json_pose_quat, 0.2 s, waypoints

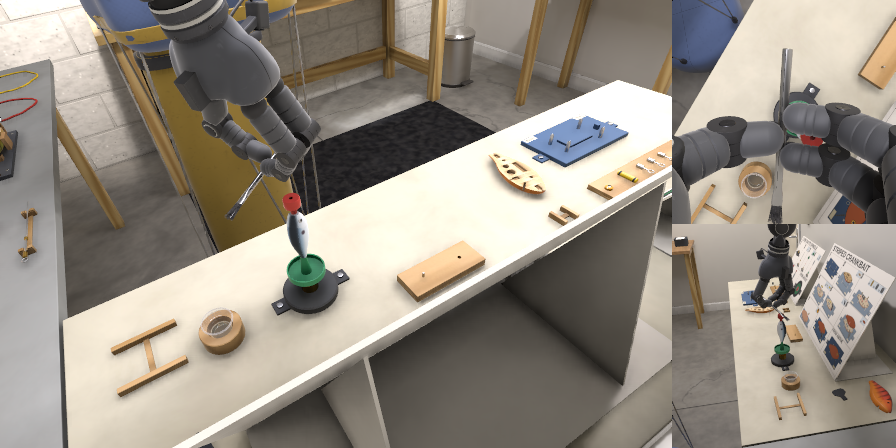R 622 -86 222, -13 24 -96, 87 49 1, 0, tips 0 -12 159, 15 9 160, -15 8 160. Base. Camera 1037 -197 484, -68 30 -66, 48 87 -10
{"arm": {"position": [0.622, -0.086, 0.222], "rotation": [0.116, -0.498, -0.857, -0.070], "gripper": 0.000, "thumb": [0.000, -0.012, 0.159], "index": [0.015, 0.009, 0.160], "middle": [-0.015, 0.008, 0.160]}, "base": [0.000, 0.000, 0.000]}

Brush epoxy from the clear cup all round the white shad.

{"arm": {"position": [0.622, -0.054, 0.225], "rotation": [0.046, -0.517, -0.854, -0.028], "thumb": [0.000, -0.004, 0.154], "index": [0.015, 0.002, 0.156], "middle": [-0.015, 0.001, 0.156]}}
